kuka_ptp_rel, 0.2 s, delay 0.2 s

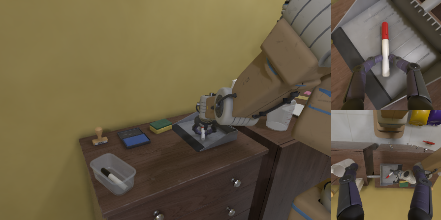R joints 130 0 -101 103 -69 36 106, 305 -46 1173, 0 0 -100, 0 100 0, 126, tips 0 -74 146, 0 74 147. L joints 38 -12 -21 34 -13 -39 90, 553 31 822, 46 -32 -83, -58 -82 -1, 11, tips 0 13 146, 0 -14 146. Torso joints 613. Camera -125 592 1333, 80 -43 -42, -47 -88 1

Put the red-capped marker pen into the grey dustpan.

L: PTP_REL {A1 0.49, A2 -0.01, A3 0.27, A4 -0.78, A5 -0.56, A6 0.27, A7 -0.29}
L: GRIP(29.6)
L: SET_thumb({thumb_x 0.0, thumb_y 6.0, thumb_z 0.0})
L: SET_index({index_x 0.0, index_y -5.1, index_z 0.0})
